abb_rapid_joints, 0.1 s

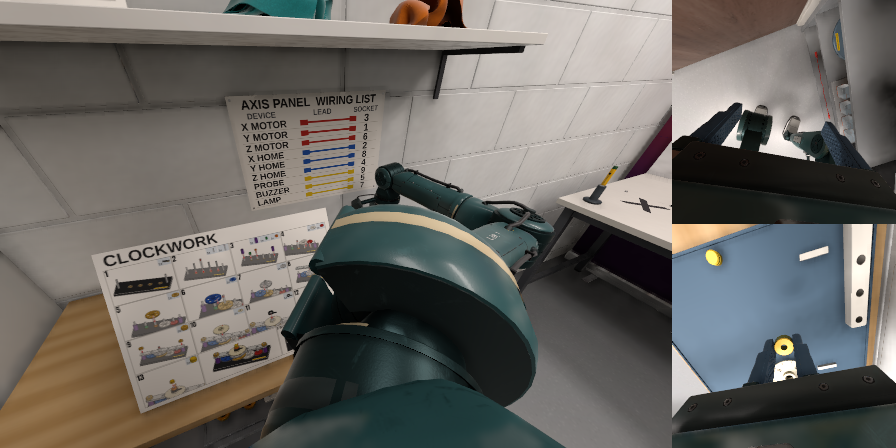R joints 110 132 -105 94 77 -91 -75, 97 -667 864, 0 0 -100, 62 -78 0, 24. L joints 4 27 -48 114 18 -89 60, 292 112 665, 10 -6 -99, 13 -99 7, 110. Torso joints 366. Base. Head -72 34. Camera 56 -84 1312, 25 -79 -57, -95 -31 0
T_ROB_R: MoveAbsJ [109.8,132.2,-104.8,93.8,76.7,-91.1,-75.3], vmax, fine, tool0;
T_ROB_R: g_MoveTo 24.2;
T_ROB_L: MoveAbsJ [3.6,27.2,-47.8,114.4,18.1,-89.5,60.2], vmax, fine, tool0;
T_ROB_L: g_MoveTo 110.0;
Set_torso [366.4];
Set_base [0.0,0.0,0.0];
Set_head [-72.2,34.5];

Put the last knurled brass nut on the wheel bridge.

T_ROB_R: MoveAbsJ [111.8,127.2,-107.1,97.2,77.0,-92.2,-69.8], vmax, fine, tool0;
T_ROB_R: g_MoveTo 0.0;
T_ROB_L: MoveAbsJ [3.6,27.2,-47.8,114.4,18.1,-89.4,60.1], vmax, fine, tool0;
Set_base [-0.2,0.1,0.0];
Set_head [-72.1,34.5];
